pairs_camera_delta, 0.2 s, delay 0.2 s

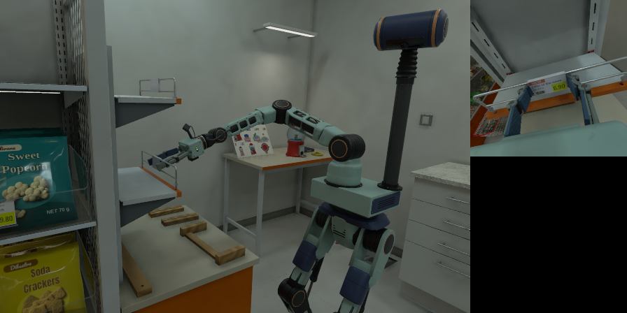R -295 24 1121, -78 40 -48, -58 -18 79, 76. Base. Camera 585, 3 -98 -20

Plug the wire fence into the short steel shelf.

position x=+0 y=+6 z=+1 grip=-10
